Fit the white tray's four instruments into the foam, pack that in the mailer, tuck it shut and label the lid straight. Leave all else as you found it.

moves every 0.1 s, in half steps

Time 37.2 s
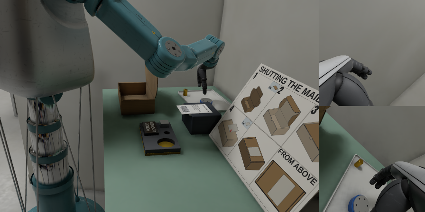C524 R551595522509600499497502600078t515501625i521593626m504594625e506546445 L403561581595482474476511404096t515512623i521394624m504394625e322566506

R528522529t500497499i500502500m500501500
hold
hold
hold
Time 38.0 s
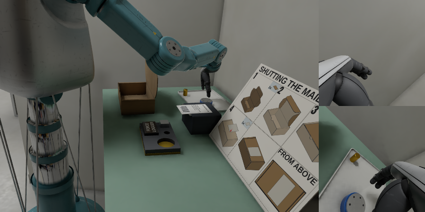C524 R556601527512599499497501600082t515498624i521595626m504595625e507546451 L403561581595482474476511404096t515512623i521394624m504394625e322566506

R501548501t500504501i500499500m500499500
R503544500501500499500t500510501i500496501m500497500
R503540500t500504500i500497500m500496500
R503536500t500504500m500498500
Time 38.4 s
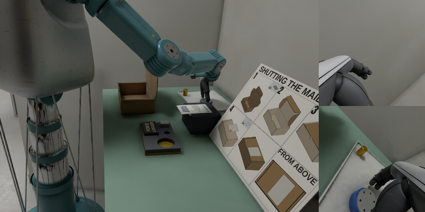C524 R557610527512599499497501600072t515505625i521592626m504592625e505549454 L403561581595482474476511404096t515512623i521394624m504394625e321566506

R501522501t501511500i500492500m500495500
Rt500498500i500500499m500499500
hold
Rt500499499i500500499m500497500
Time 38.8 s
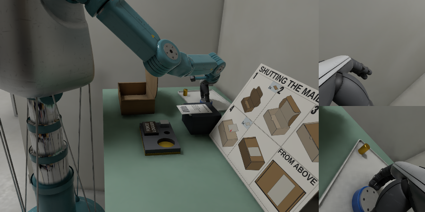C524 R557612527512599500497501600070t515505625i521590625m504590625e504549455 L403561581595482474476511404096t515512623i521394624m504394625e321566506

Rt500508499i500492500m500491500
Rt500510500i500487501m500488500
Rt500502500i500496500m500499500
Rt500508500i500495500m500500499
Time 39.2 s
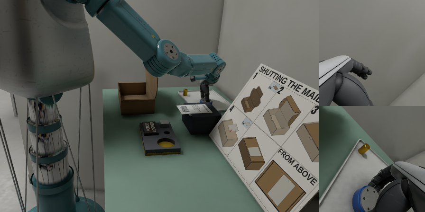C524 R557612527512599500497501600053t515512625i521580626m504580625e504549455 L403561581595482474476511404096t515512623i521394624m504394625e321566506

Rt501516498i500491499m500498499
Rt501522496i499487498m500494499
R500500500i499487498
Rt502523496i499482497m500490499
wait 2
